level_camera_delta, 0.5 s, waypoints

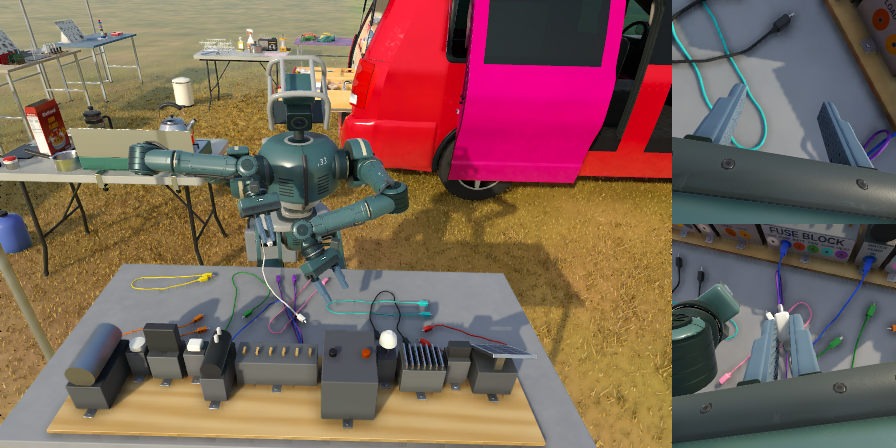R -176 631 948, 29 77 -57, -89 0 -45, 12. L 17 792 914, 50 77 -39, -62 1 -78, 68. Base. Camera 894, 1 52 85, 100 -2 0

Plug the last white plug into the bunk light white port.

R424501484501531501488 L478524488499460499474 B500500500
